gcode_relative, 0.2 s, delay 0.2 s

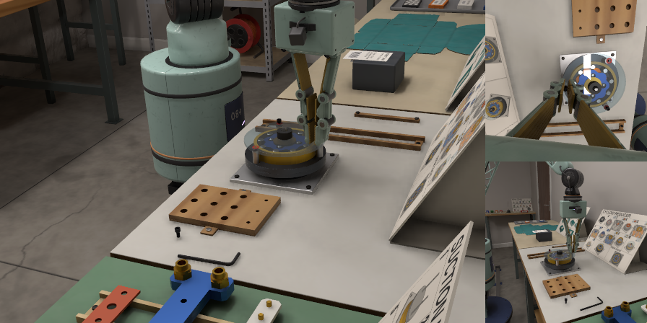R 563 -533 916, 1 0 -100, -98 21 -1, 8. Base. Camera 934 -1622 1413, -39 81 -43, 91 41 -6

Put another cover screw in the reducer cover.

G91 G1 X-2.2 Y1.8 Z-0.1 A0.0 B-0.1 C-17.6 S0.0
